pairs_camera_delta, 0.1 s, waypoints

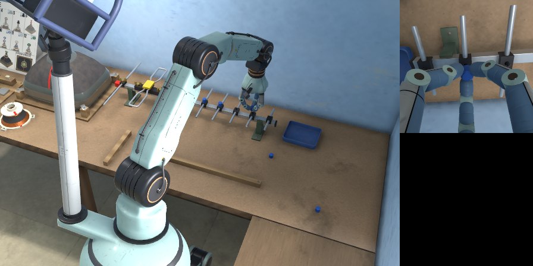R 198 -99 1681, -1 74 68, -56 -56 61, 10, tips 0 -13 146, 12 6 146, -12 7 146. Base. Camera 1915, 0 -74 -68

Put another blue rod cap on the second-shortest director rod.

position x=+5 y=+1 z=+11 rotation rx=+0.3 ry=+0.1 rz=-0.2 grip=-10 thumb thumb_x=+0 thumb_y=+10 thumb_z=-5 index index_x=-12 index_y=-7 index_z=-7 middle middle_x=+12 middle_y=-7 middle_z=-7 | base forward=+0 left=+0 turn_left=+0.0
